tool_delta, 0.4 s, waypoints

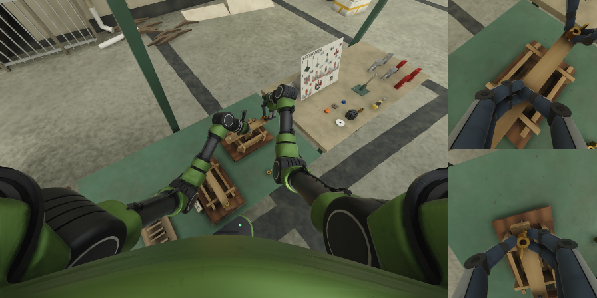R 248 723 603, 1 100 -1, 39 -1 -92, 15, tips 0 -17 146, 12 15 146, -12 15 147. L 106 727 513, 19 84 50, 93 0 -36, 0, tips 0 4 144, 12 -6 146, -12 -3 144. Base. Head 0 62. Camera 875, 0 88 47, 100 0 0

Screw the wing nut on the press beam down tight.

R504527482501499484530t500484499i500515500m500515499 L493501508500499500500t500498500i500501500m500501502 B500500500
